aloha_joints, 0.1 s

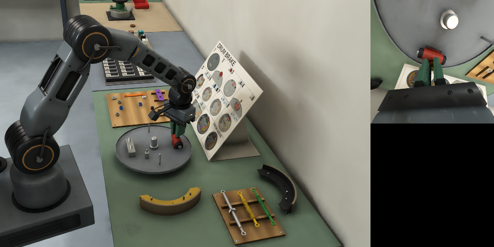R joints -7 27 102 0 52 166, 515 58 85, 0 0 -100, -36 93 0, 10. Torso joints 497. Base. Camera 35 -845 807, 40 72 -56, 89 -45 7
[-0.125, 0.471, 1.774, 0.003, 0.901, 2.896, 0.10, 0.497, 0.000, 0.000, 0.000]

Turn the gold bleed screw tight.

[-0.127, 0.471, 1.774, -0.008, 0.900, 2.905, 0.21, 0.497, 0.000, 0.000, 0.001]
